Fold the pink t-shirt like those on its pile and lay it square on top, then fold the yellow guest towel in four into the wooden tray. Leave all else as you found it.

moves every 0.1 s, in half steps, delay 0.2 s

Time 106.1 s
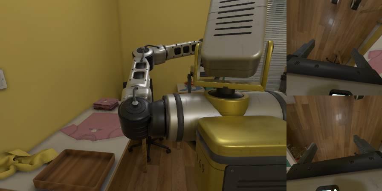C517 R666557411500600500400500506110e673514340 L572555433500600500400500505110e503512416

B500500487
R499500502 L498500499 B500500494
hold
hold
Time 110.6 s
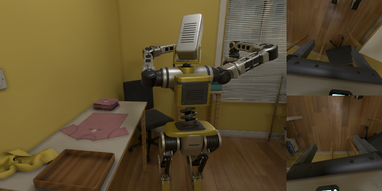C517 R668557573500600500400500491110e685514504 L571555581500600500400500491110e505512554

B512500566
B512500570
B513501574
B513501577
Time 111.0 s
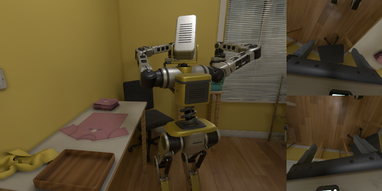C517 R649557594500600500403500474110e677514533 L553555585500600500403500474110e491512546

L498500499 B514501580
B514501581
B514501582
B514501583
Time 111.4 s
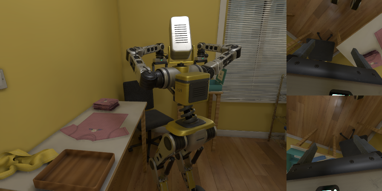C517 R619557617500600500412500452110e659514564 L527555585500600500412500452110e475512533

B515501584
B515501583
R498500501 B514501582
B513502580
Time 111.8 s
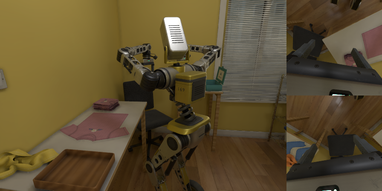C517 R581557633501600500427500431110e633514592 L500555579500600500427500431110e464512515

B513501577
B513501574
R502500501 B513501571
B512501567
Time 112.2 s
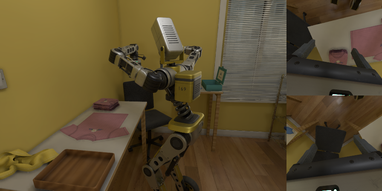C517 R542556638501600500446501416110e603513611 L477555567500600500446500416110e457512496

B511500562
B510500557
R502500501 B509500552
B508501546
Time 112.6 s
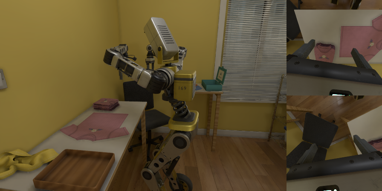C517 R510556636500600500464500407110e577514622 L461555553500600500464500407110e455512480

B507501540
B506500534
R502500501 L501500502 B504500527
L501500502 B503500520
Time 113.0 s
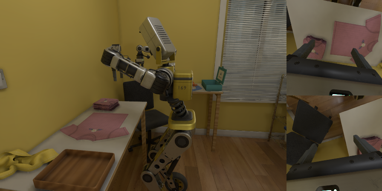C517 R489556631500600500477501403110e558514625 L451555542500600500477500403110e455512470

R502500501 B502500513
R502500501
hold
hold
